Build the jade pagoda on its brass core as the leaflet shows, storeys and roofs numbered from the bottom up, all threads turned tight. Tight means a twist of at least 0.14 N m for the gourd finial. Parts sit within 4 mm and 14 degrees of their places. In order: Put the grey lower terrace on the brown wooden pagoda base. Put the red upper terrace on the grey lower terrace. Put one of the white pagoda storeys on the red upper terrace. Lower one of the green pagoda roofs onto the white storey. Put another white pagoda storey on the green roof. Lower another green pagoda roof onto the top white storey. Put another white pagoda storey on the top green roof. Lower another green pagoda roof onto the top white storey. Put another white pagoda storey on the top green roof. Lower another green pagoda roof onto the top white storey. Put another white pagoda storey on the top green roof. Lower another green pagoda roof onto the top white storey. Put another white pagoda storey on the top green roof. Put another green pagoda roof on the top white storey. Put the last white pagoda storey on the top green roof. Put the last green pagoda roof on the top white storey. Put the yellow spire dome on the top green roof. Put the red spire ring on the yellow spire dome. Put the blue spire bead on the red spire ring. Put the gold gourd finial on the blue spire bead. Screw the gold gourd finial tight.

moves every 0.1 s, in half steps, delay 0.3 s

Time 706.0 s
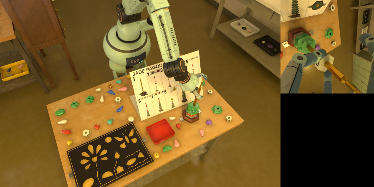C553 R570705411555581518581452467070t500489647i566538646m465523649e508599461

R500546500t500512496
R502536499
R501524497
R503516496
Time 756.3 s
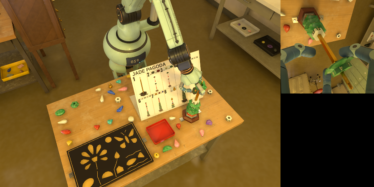C553 R568696406545589498589455496049t500468634i529516633m471516633e507590471

R502500495500462500500
R502502495500464500500m502500499
R503508496500468500500
R503512496500474500500
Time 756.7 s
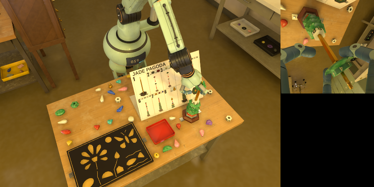C553 R568696405545589510587454518049t500468634i529516633m472516634e508594466

R501518497500484500500
R500528500m499500500
R500538500
R502552499
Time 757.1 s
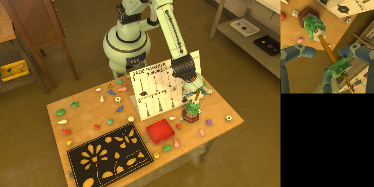C553 R569697405541589520580454539049t500468634i529516633m473516633e510600461

R502562499
R499568498
R499562498
R500552500
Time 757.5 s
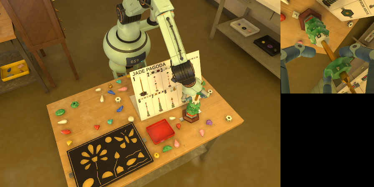C553 R569706405540589521579454541049t500468634i529516634m472516633e512604458

R500538500i499500499
R500528500
R500520500
R498514501
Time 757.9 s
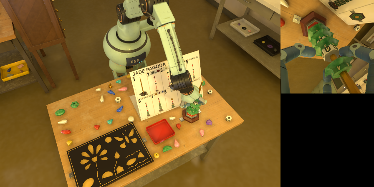C553 R569719404540589521579454541049t500468634i529516634m472516633e514610453

R495506498
R488502493
R480498490
R474494488
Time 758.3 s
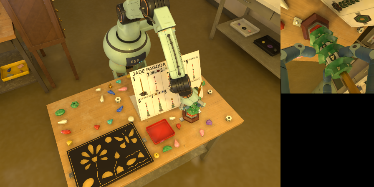C553 R569724404540589521579454541049t500468634i528516633m472516633e514612452

R471486485
R471478485
R469470486
R471468485
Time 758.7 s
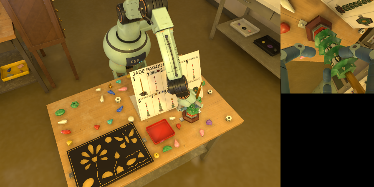C553 R565723402540589521579454541049t500468634i528516633m472516633e512612451

R482480491
hold
hold
R500500500
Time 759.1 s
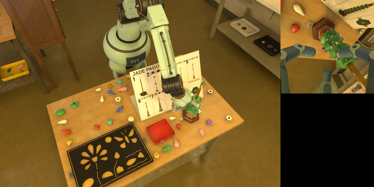C553 R558717399541589521579454541049t500468634i528516633m472516633e508610451

R497498499t500499502i505503507m495503507
R491488495500506500500t500491510i511507512m489506512
R481474493503512501500t500476513i519511512m482511512
R468454493504522500500t500478510i516509507m484509507
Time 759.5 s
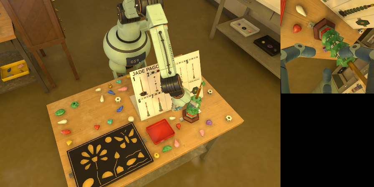C553 R557717399540589521579454541049t500468634i528516633m472516633e508609452

R457436494505532502500i512506503m488507503
R450414497510544502500i506503501
R449402504512552501500
R450396510513558499500t500498499
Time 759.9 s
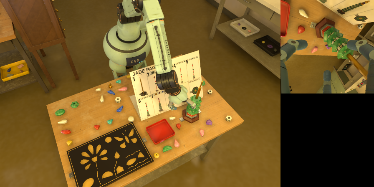C553 R552709397543589518584454529091t500446647i546527646m454527646e505605454

R451392514512560497500
R452392516512558497500t500499500
R456396514512554497500
R461410512511546495500
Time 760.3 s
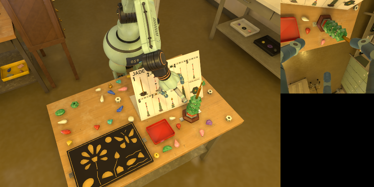C553 R543691397547588508588453496099t500443647i550529646m450529647e497591466

R468426511507534497500
R477446507505522497500
R486464502504514498500
R493482499
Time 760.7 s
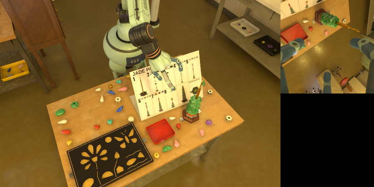C553 R532666400550586494575453454100t500442647i550529646m450529647e491579482

hold
R499500498500500500500
hold
B499500500
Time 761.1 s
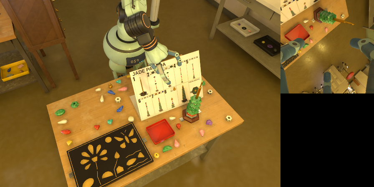C553 R529660401550586491570453447100t500442647i550529647m450529647e489576488

B493498500
B482493500
B468487500
B457483500
B449481499
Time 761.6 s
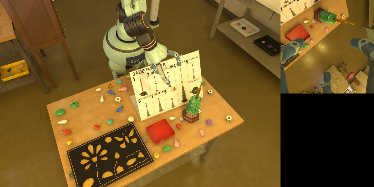C553 R529660401550586491571453447100t500442647i550529646m450529647e488576489

B444479499
R501500502 B443478499
B445478500
B450480500
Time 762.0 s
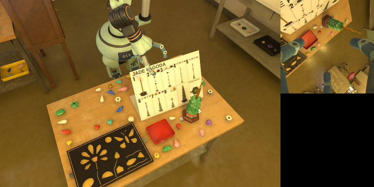C553 R512660416550586491570453447100t500442647i550529646m450529647e475576501

B458484500
B469488499
B481493500
hold
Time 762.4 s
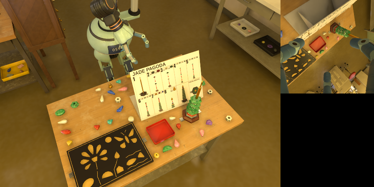C553 R493659433550586490570453447100t500442647i550529646m450529647e455576518

hold
R499518498500504500500 B500500500
R488532503502508499500
R476550511503516496500
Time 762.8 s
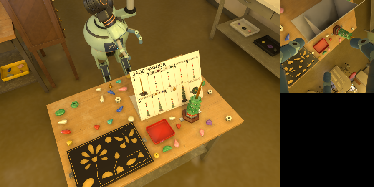C553 R488659438550586490570453447100t500442647i550529646m450529647e448576525

R473570513503522496500
R468594517505532496500
R463610520504540494500
R463620520506546493500
